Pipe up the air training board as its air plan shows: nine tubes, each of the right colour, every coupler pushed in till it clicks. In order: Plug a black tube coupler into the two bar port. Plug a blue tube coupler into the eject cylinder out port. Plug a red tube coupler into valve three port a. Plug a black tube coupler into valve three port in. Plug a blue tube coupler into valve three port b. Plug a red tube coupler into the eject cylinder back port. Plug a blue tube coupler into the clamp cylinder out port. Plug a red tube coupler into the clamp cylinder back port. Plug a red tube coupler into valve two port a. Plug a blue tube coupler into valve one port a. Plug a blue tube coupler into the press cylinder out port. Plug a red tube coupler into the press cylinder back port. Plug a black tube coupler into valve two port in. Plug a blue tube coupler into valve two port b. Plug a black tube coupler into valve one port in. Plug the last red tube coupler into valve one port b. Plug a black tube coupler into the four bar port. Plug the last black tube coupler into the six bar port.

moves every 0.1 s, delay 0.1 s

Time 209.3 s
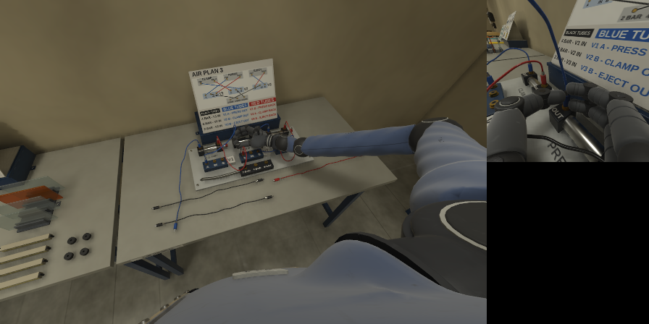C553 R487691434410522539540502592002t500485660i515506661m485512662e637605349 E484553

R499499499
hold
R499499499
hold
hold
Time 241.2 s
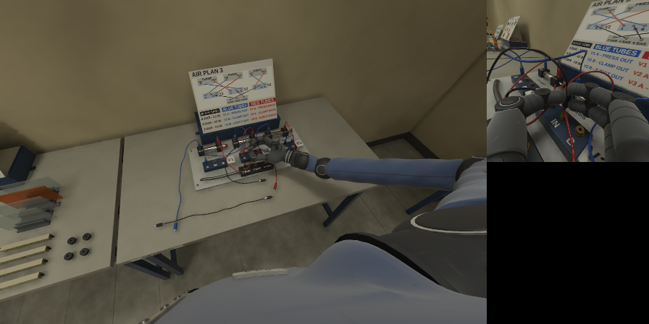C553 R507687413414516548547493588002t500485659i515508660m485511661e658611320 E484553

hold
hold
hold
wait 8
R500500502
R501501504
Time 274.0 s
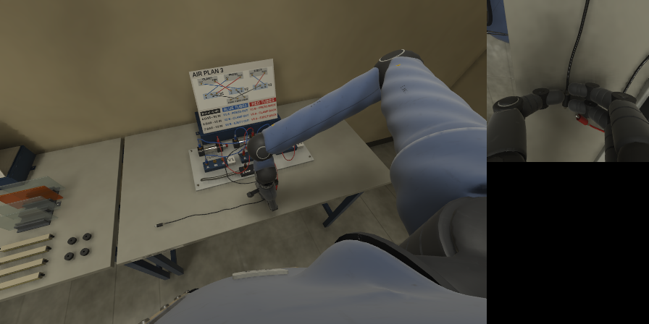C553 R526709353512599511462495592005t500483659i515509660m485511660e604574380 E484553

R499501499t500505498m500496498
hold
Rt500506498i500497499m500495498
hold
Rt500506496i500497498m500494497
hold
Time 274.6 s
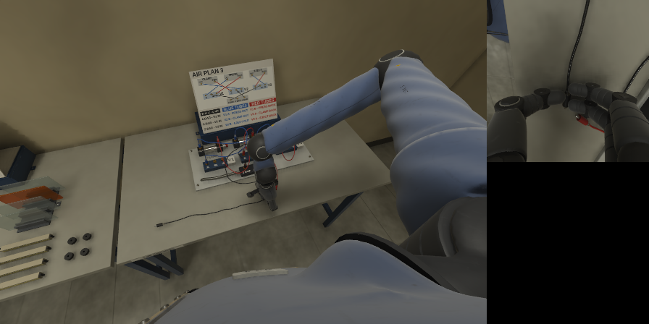C553 R526709353512599511462495592004t500485659i515510660m485511661e604574380 E484553

Rt500507496i500496498m500493497
hold
Rt500508496i500495498
hold
Rt500509495i500494497m500492496
hold
R499495499
R499485499t500511494i500493496m500491495
R497472500501500501500
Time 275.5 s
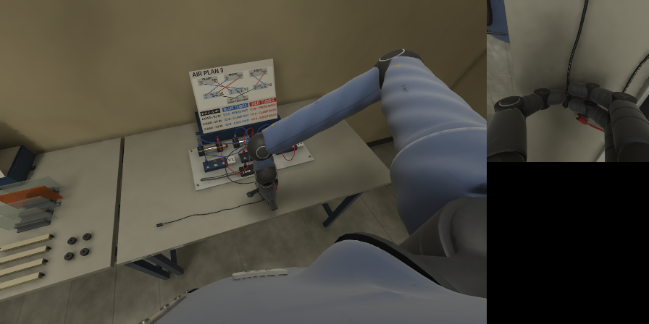C553 R526708352513599511462495592003t500485659i515510659m485511660e604574380 E484553

R494461502504499504500
R491457504507499509500t500512494i500492496m500489495e526470493
R489461505510500515500e542473483
R488466506513500518500t500513492i500491495m500488494
R489472507514500519500
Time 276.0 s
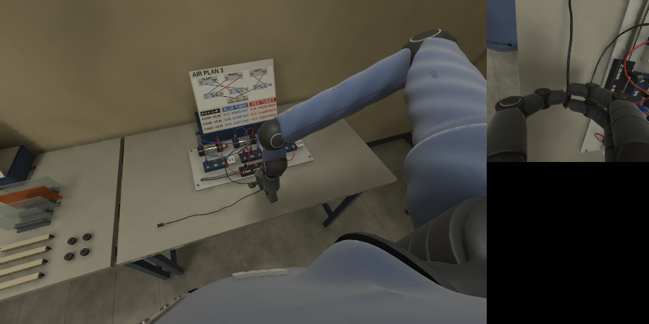C553 R522688355496597523464477590003t500485659i515510660m485512661e614561377 E484553

R490480506511501517500t500514491i500490494m500487492
R491485506509502516500
R490488505508502516500
R491488505509502516500
R491488505508502515500
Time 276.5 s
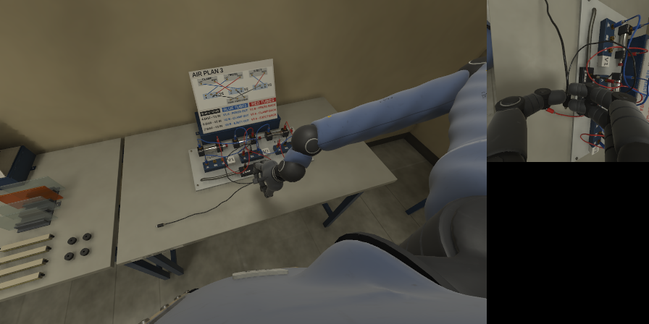C553 R515679360470586540477452585003t500485659i515509660m485512661e642567358 E484553

R491490506507502516500
R490492506507502516500
R491492508507502516500
R491493508507502517500
R488494509507502520500e513519476
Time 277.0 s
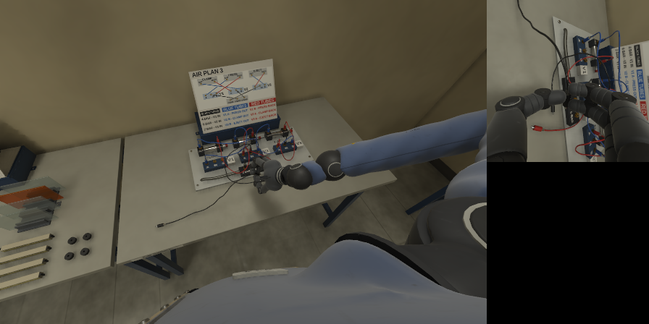C553 R509674364451570551495439579003t500485659i515509660m485512661e660577338 E484553

R486495512507503524500e505522484
R482494515507503527500
R477495518506504531500
R470496523503505536500
R461498529495506535500e469542516
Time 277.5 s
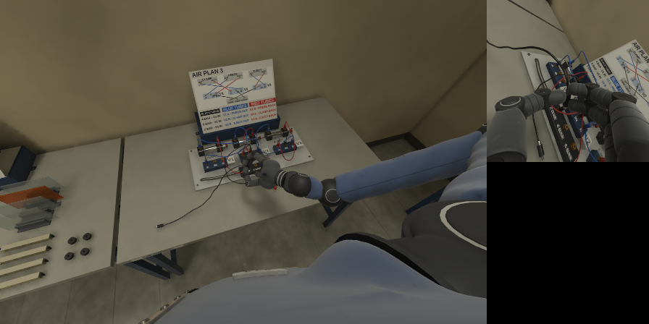C553 R498670373429536560531439573002t500486659i515509660m485512661e660590332 E484553

R453500533487506531500e462536524
R449503536483506525500e459530527
R450507534481505519500e460525525
R455511531485504514500e463521522
R462517526489503509500e465520518
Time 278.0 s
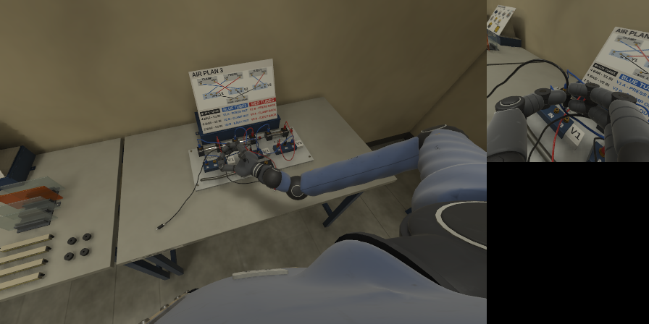C553 R473672391423517561559483579002t500486659i515509660m485512661e640608344 E484553

R473523518494502504500e473518511
R483527511497501501500e479517505
R492525505e487513501
R497520501e492510499
R498511498500500500500e496505499
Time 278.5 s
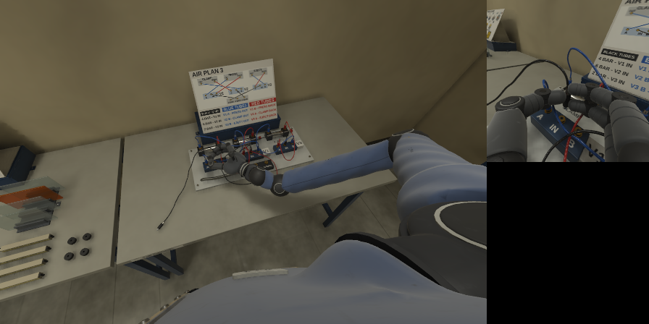C553 R463684399423517562561493579003t500485659i515509660m485512661e626618350 E484553

hold
hold
hold
hold
hold
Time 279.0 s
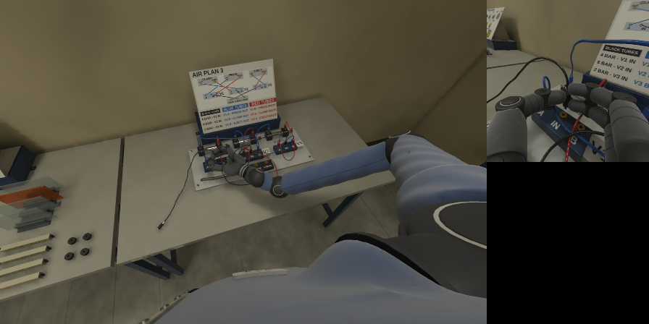C553 R462687399423517562561493579003t500485659i515509660m485512661e625619350 E484553

hold
hold
hold
hold
hold
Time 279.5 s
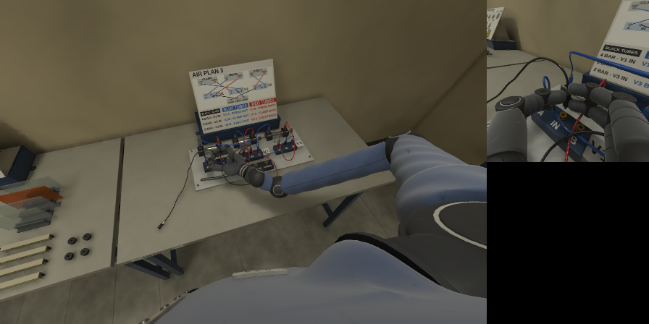C553 R462687399423517562561493579003t500485659i515509660m485512661e625619350 E484553

R499501499
R498503499500500501500
R498504499500500502500
R498504499500501502500
R498505498501501502500
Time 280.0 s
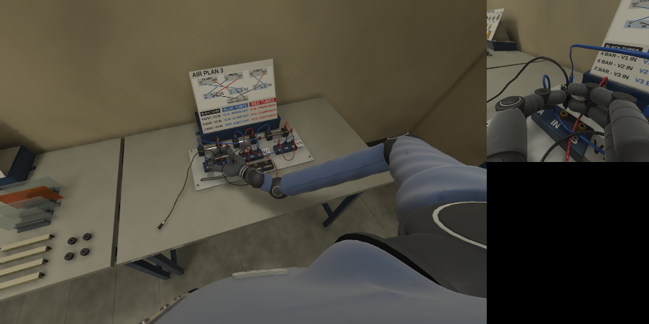C553 R462688399423516562562494578003t500486659i515509660m485512661e624621349 E484553

R498505498501500502500
R499504498
R499504499
R499504499
R499504499
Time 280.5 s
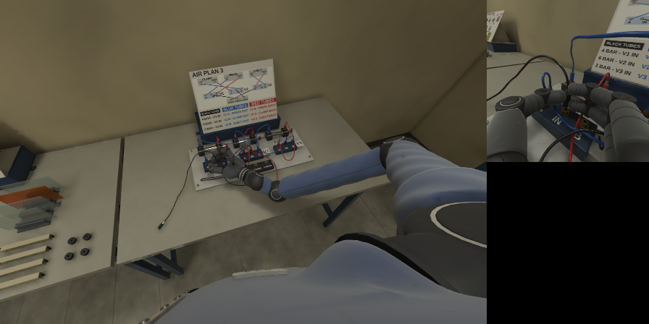C553 R462691399423514562562495578002t500486659i515509660m485512661e623624348 E484553

R499505499
R500506499
R500507499
R500508499e497502501
R500509499
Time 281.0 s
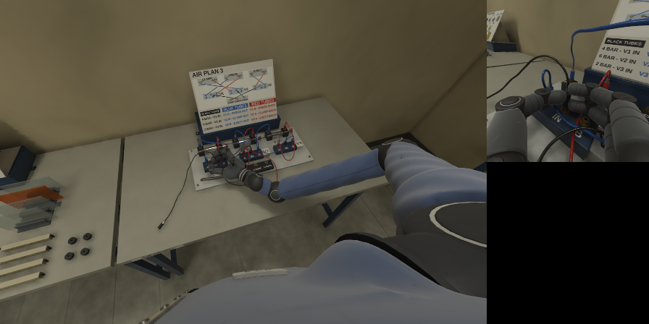C553 R461693400423513562562495578002t500486659i515509660m485512661e622625348 E484553

R499508499
R500508499
R500499499
hold
R499499499
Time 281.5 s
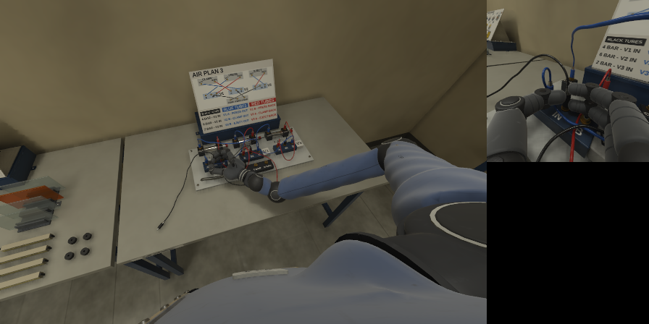C553 R462694400423514562562495578003t500486659i515509660m485512661e622625348 E484553

hold
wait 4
Rm500487493
Rt500506495i500498497m500495496
Rt500495500i500508500m500506499
Rt500490501i500513500m500511499
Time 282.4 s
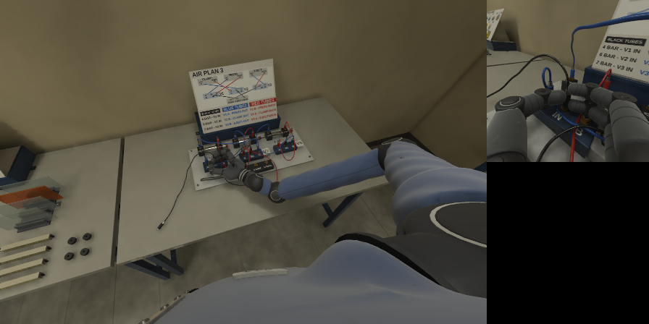C553 R462693399423514562562495578003t500485659i515510659m485512660e622625348 E484553

Rt500489501i500513501m500511500
Rt500492500i500508501m500510501
Rt500495499i500503501m500507501
hold
hold
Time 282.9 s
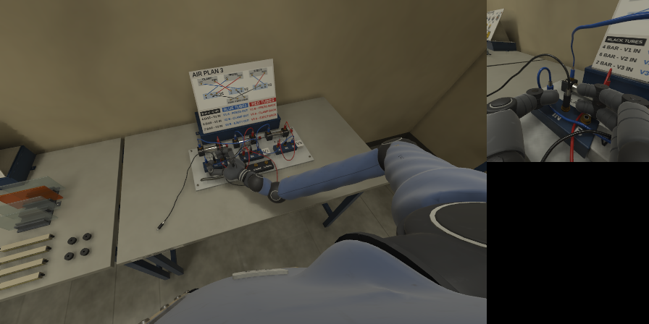C553 R462694399423514562562495578028t500474658i515523660m485525660e622625348 E484553

Ri500499500m500501500
R502495497t500501500m500499500
R507487494
R516480489t500502500m500498500
R528479482t500502500m500498500e530481491
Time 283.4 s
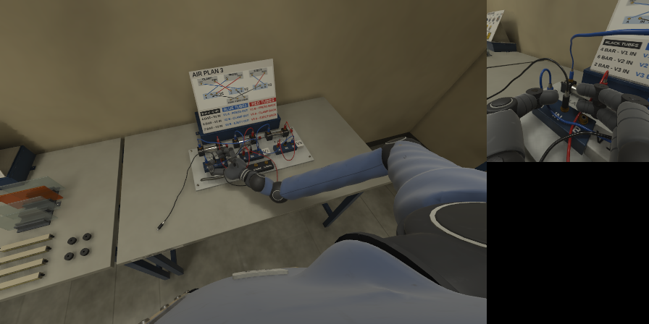C553 R464690398423514562562495578027t500474658i515522660m485525660e624624347 E484553

R540481476m500498500e538477485
R550483473e544475478
R550481473503499498500m500499500e544472476
R537471480510498493500e537470482
R522466488518497487500e527472489
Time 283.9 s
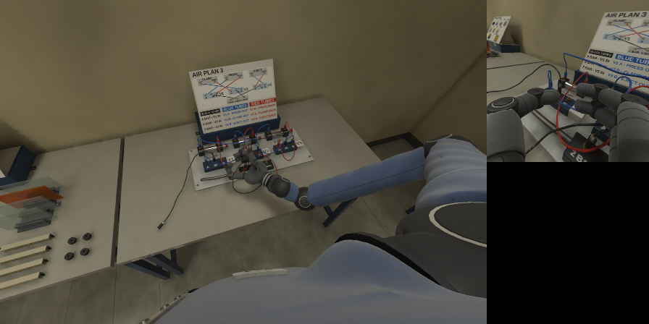C553 R487680385423515562561491578024t500476658i515522660m485522660e644611338 E484553

R512473493525495481500e518477495
R508483495528494477500e512484496
R508489495530495476500e510487497
R511494494530495476500
R511496494530494476500
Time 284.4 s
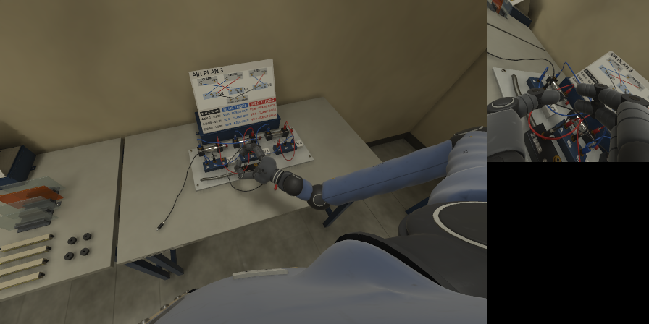C553 R495669382423514562539434564024t500476658i515522660m485522660e653601335 E484553

R510497495530494476500
R509498496530495476500e507492497
R508499495530495476500e505492499
R508499495530494476500e506492497
R508499495530494476500e507492496
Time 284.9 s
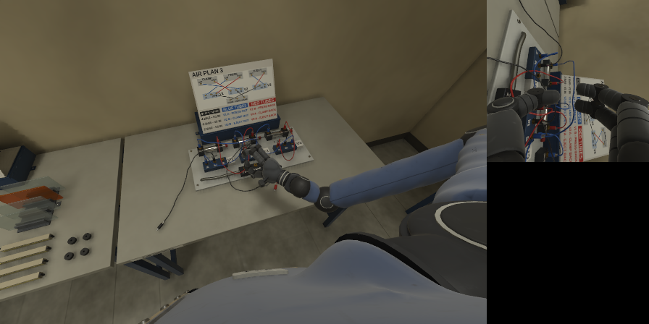C553 R500669380423514562495401516024t500476658i515522660m485522660e657597333 E484553

R508498495529495476500e506493496
R508498496529495476500e505493496
R508499496530495476500e506493496
R507499495530494476500e505494496
R507499495530494476500e506494495
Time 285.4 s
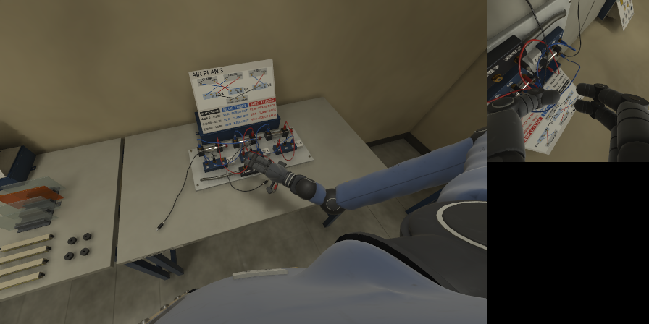C553 R505669378423514562454421460024t500476658i515522660m485522660e659593331 E484553

R508499495530495476500e505494496
R508499495529495476500e505493496
R507499496529495476500e505494496
R507499496530495476500e505495496
R507499495530495476500e505495496
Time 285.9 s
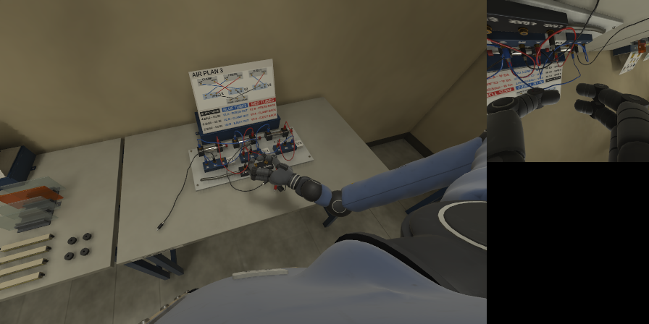C553 R510669377423514562436482425024t500476658i515522660m485522660e662591330 E484553

R508499495530495476500e505494496
R508500496530495476500
R508501495530494476500
R508501495529494476500
R509500495530495476500e505494496
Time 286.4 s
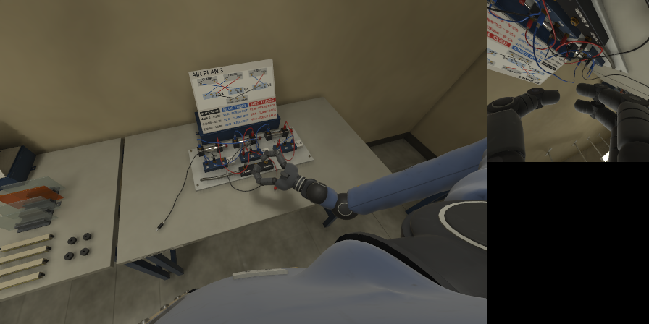C553 R514669375423514562453553429024t500476658i515522660m485522660e664588327 E484553

R509501495530495476500e504494497
R509501495530495476500e505494496
R510502494530495475500e506494494
R511503494529494475500e507492493
R512503494527493473500e509487491
